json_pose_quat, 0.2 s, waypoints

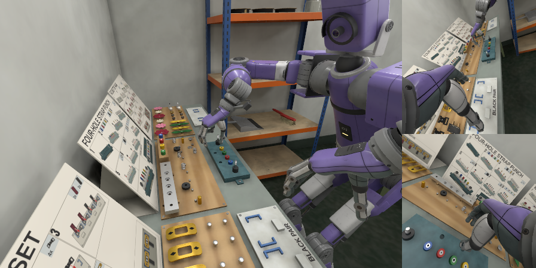R 510 -129 86, 0 0 -100, 100 2 0, 45, tips 15 16 125, 23 76 126, 6 75 125, -10 40 66. L 411 315 186, 0 -1 -100, -59 81 -1, 96, tips 15 12 123, 21 -106 124, 4 -106 125, -13 -107 122. Base. Camera 696 554 478, -18 -88 -45, -98 21 -3
{"right": {"position": [0.510, -0.129, 0.086], "rotation": [0.002, 0.700, 0.714, 0.001], "gripper": 0.045, "thumb": [0.015, 0.016, 0.125], "index": [0.023, 0.076, 0.126], "middle": [0.006, 0.075, 0.125], "ring": [-0.010, 0.040, 0.066]}, "left": {"position": [0.411, 0.315, 0.186], "rotation": [0.001, -0.310, 0.951, -0.003], "gripper": 0.096, "thumb": [0.015, 0.012, 0.123], "index": [0.021, -0.106, 0.124], "middle": [0.004, -0.106, 0.125], "ring": [-0.013, -0.107, 0.122]}, "base": [0.000, 0.000, 0.000]}

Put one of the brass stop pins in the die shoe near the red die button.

{"right": {"position": [0.531, -0.088, 0.089], "rotation": [0.002, 0.700, 0.714, 0.002], "gripper": 0.027, "thumb": [0.015, 0.025, 0.125], "index": [0.023, 0.066, 0.126], "middle": [0.006, 0.067, 0.125], "ring": [-0.010, 0.040, 0.065]}, "left": {"position": [0.411, 0.314, 0.185], "rotation": [0.001, -0.310, 0.951, -0.004]}}
